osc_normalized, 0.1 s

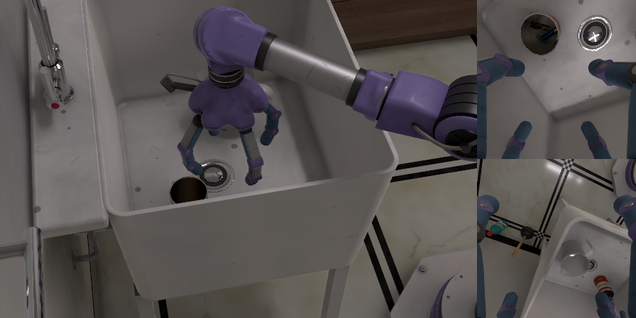R 709 -204 393, 0 0 -100, -20 98 0, 195, tips 0 -110 179, 109 0 179, 0 109 179, -109 0 179. L 646 233 212, -7 6 -100, 78 -62 -9, 122, tips 0 71 179, 71 0 179, 0 -71 179, -71 0 179. Camera 329 986 1233, 23 -57 -79, -92 -38 1

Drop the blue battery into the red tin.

[0.000, 0.000, 0.000, 0.000, 0.000, 0.000, -1.00, 0.000, 0.000, 0.000, 0.000, 0.000, 0.000, 0.000, 0.000, 0.000, 0.000, 0.000, 0.000, -0.042, -0.049, 0.052, 0.000, 0.000, 0.000, -0.40, 0.000, 0.020, 0.000, 0.018, 0.000, 0.000, 0.000, -0.018, 0.000, -0.018, 0.000, 0.000]
